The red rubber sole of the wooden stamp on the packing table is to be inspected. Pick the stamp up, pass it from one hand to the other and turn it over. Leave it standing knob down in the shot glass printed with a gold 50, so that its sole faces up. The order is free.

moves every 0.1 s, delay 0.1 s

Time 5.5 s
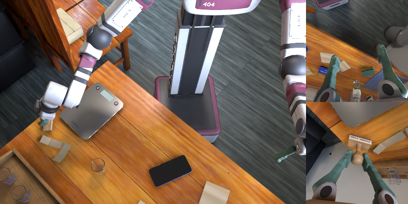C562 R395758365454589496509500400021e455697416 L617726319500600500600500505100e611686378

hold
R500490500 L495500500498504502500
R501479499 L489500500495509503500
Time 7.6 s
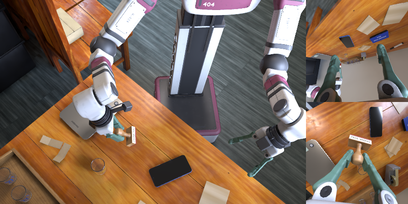C562 R478729338535593495507492401021e462695401 L571726318440577478540505408100e603699390

R558507481499500487500 L486502501491517507500
R558507481499500487500 L488502501492515506500
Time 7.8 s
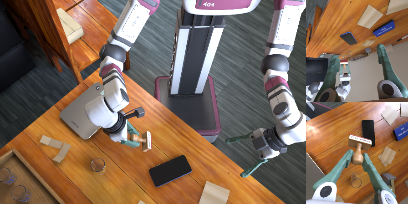C562 R491731334544589494506491401021e470698397 L567726318434572481527500404100e603699389

R558506480499500486500 L491502500493512505500
R557504481499500486500 L494502500495510504500
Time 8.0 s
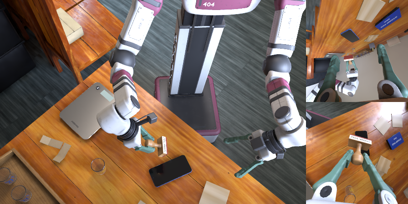C562 R507733328555583494505490401021e482701391 L563727318427567486513493401100e605697387

R554502482499500487500 L496501500496508503500
R550500483499500488500 L497500501497505502500
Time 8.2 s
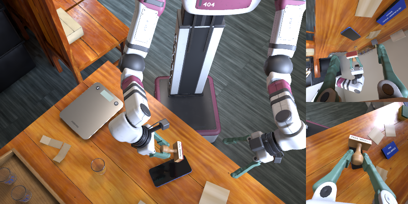C562 R517734325562578494505489401021e485701390 L562727318425565488508491401100e605696387

R542499486499500489500 L499501501498503501500
R534498489499500491500 L499501501499502501500
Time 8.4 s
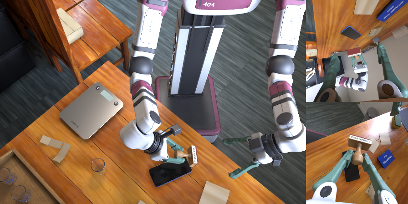C562 R528734321569572494504489401021e492700387 L562727318424564490504488401100e605696386

R524497491499501493500
R517496494500501494500 L500499500
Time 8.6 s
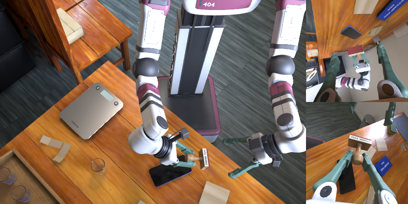C562 R536734319574567494503488401021e496699384 L562728318423563490502488401100e605696386

R511497497500500496500
R507499498
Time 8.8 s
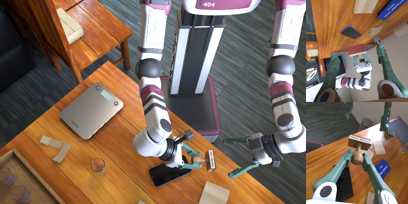C562 R540733318577564494502488401021e498698383 L562728318423563490502488401100e606695386

R503499499500500499500
hold
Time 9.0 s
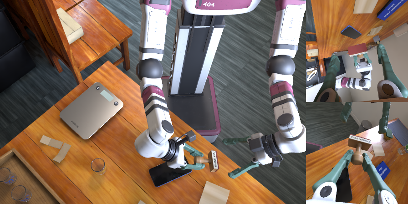C562 R542733317578563494502488401021e499698383 L562728318423563490502488401100e606695386

hold
hold
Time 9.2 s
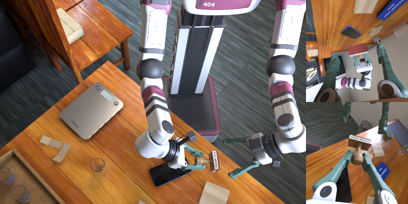C562 R542733317578562494502488401021e499698383 L562728318423563490502488401100e606695386

R500500500 L494503499500500498483
L489506499501500496500
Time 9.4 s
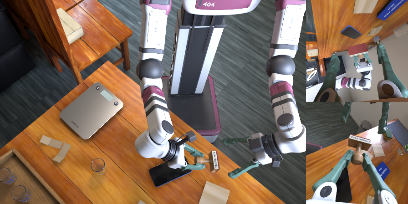C562 R542733317578562494502488401021e499698383 L561728318423563490502488401100e606695386

L485510498501500495500
L484513498501500496500
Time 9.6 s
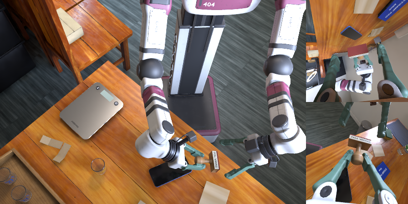C562 R542733317578562494502488401021e499698383 L559729318425566491502488401098e603694385

L486513498500500497500
L488511499
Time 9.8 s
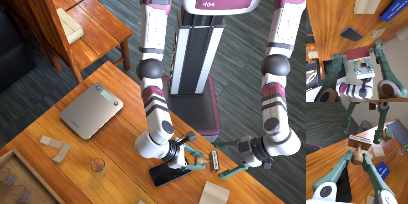C562 R542733317578562494502488401021e499698383 L554733317427568492501489401083e599692383

L492508499
L494505500500499500500
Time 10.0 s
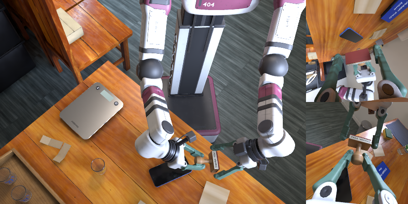C562 R542733317578562494502488401021e499698383 L552735317428568492501489401083e597691383

L497502500
hold
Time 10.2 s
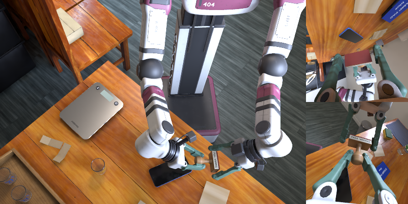C562 R542733317578562494502488401021e499698383 L551736317428568491502489401083e597691383

hold
L501500500500500500460
L501500501500500500460
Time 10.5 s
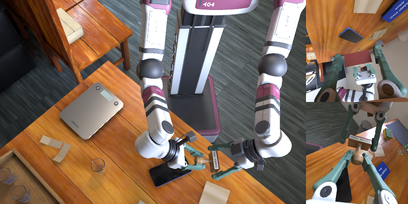C562 R542733317578562494502488401021e499698383 L551736317428568491502489401083e597691383

L500500500500500500460
hold
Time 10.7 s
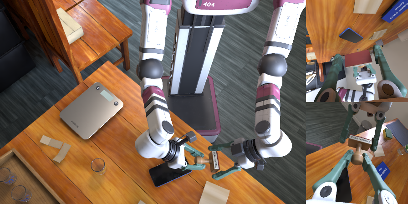C562 R542733317578562494502488401021e499698383 L551736317428568491502489401079e597691383

L500500500500500500460
L500500501500500500460
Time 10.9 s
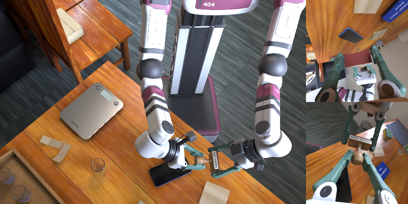C562 R542733317578562494502488401021e499698383 L551736317428568491502489401067e597691383

L500500501500500500490
L500500501500500500490
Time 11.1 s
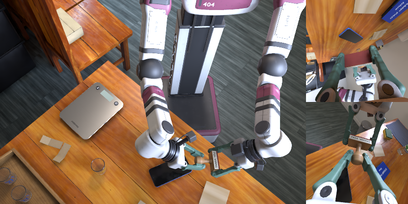C562 R542733317578562494502488401021e499698383 L551736317428568491502489401063e597691383

L500500500500500500490
hold
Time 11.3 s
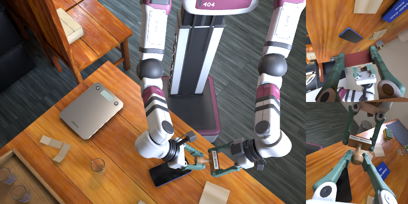C562 R542733317578562494502488401021e499698383 L551736317428568491502489401063e597691383

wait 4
R500500500500500500540
R500500500500500500540
R500500500500500500540
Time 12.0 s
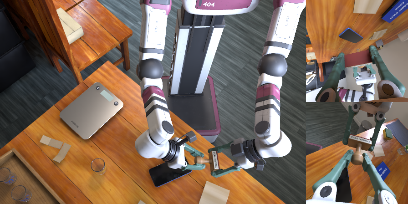C562 R542733317578562494502488401021e499697382 L551736317428568491502489401063e597691383

R500500500500500500540
R500499501500500500540 L500499501
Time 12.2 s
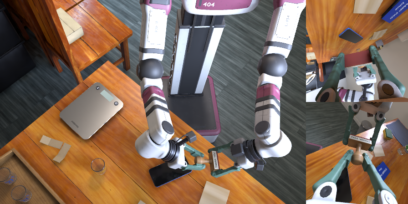C562 R542733317578562494502488401022e499697382 L551736317428568491502489401063e597691383

R500499501500500500540
hold
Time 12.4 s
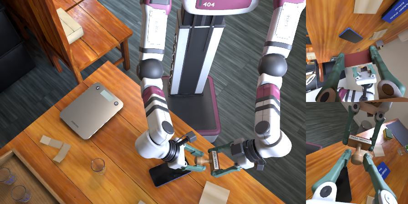C562 R542733317578562494502488401040e499697383 L551736317428569491502489401063e597691383

hold
hold
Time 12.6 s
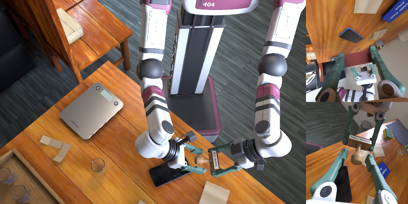C562 R542733317578562494502488401053e499697383 L551736317428569491502489401063e597691383

R500500500
hold
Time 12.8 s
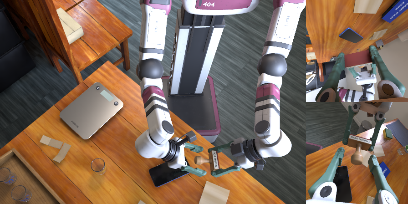C562 R542733317578562494502488401067e499697383 L551736317428568491502489401063e597691383

hold
R495497501
R487491502
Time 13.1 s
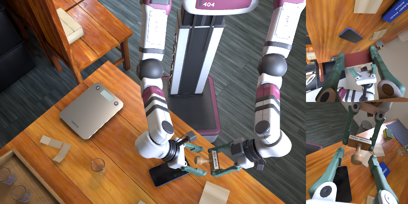C562 R542732317578562494502488401067e498697383 L551736317428568491502489401063e597691383

R477486504500501500500
R468483505499502499500
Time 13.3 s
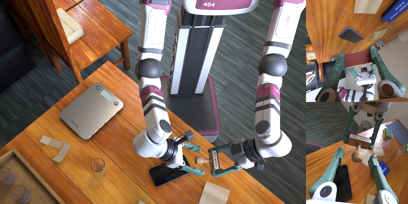C562 R539731317578562494502488401067e497698383 L551736317428568491502489401063e597691383

R464485507499506499500 L498497501503497500500
R465488507500511498500 L496493501509492499500
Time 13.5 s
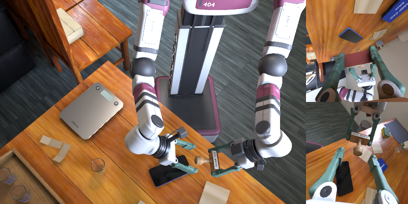C562 R533727318578562492500487401067e491698385 L551736317428568491502489401063e597691383

R465491508500514497500 L494489502516487499500
R461493509500517496500 L492485504523482499500
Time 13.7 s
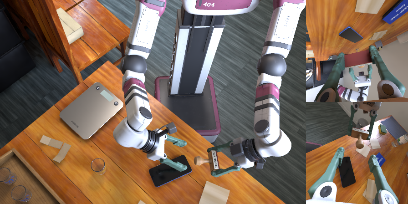C562 R523724320578561484489487401067e479700392 L550734317429570492510499401063e595690383

R458495510500518496500 L490482504527478498500
R456497511499518496500 L489480504529476497500
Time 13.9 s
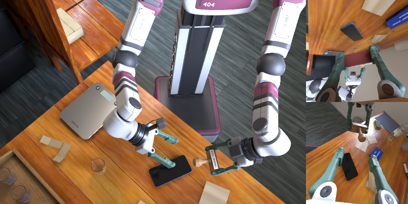C562 R514723322576559473476488404067e471701400 L548731318430572494525517405063e593689382

R456500511499518497500 L489480504530476498500
R456503511499518497500 L489480505531475498500
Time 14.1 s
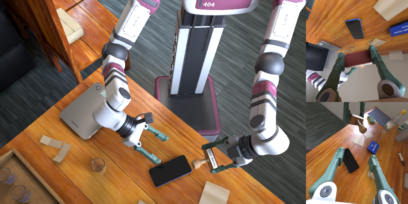C562 R506722324574558465466488407067e466701404 L547727318432573497538532413063e592687381

R458506511499517497500 L490480505531475498500
R459508511499517496500 L490479505531475498500
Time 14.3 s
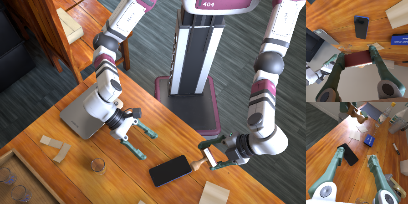C562 R494723327569555453450488414067e456698417 L543722319434575503557553437063e590682379

R459511511500518496500 L489479504531474498500
R458513511500519497500 L489479504531474498500
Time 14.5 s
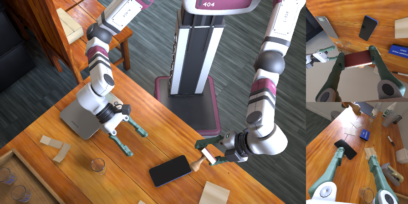C562 R485725329563553444439490421067e451695424 L541717320434574507568564463063e589678377

R459516511499519497500 L489479504531475498500
R460519511499520497500 L489479505531475498500
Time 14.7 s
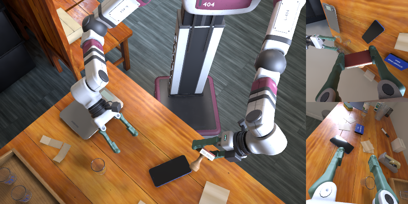C562 R478727331558552437431491428067e450694428 L539714321433574511572568485063e589676376

R462523509499521497500 L489479504530474498500
R465525507499521497500 L489479504530474498500
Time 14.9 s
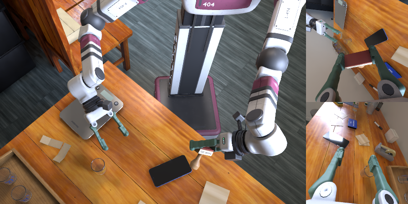C562 R469731333549551429421493440067e448693434 L536709322432572515573566515063e588672374

R471527505499521497500 L489479504531475498500
R477528503500520497500 L489479504531475498500
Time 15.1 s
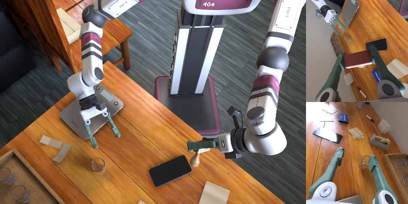C562 R459738335536549420410495457067e451697439 L533703323429568518566556550063e588669373

R483526500500517497500 L489480503530476498500
R488523499500515498500 L490482503527478498500
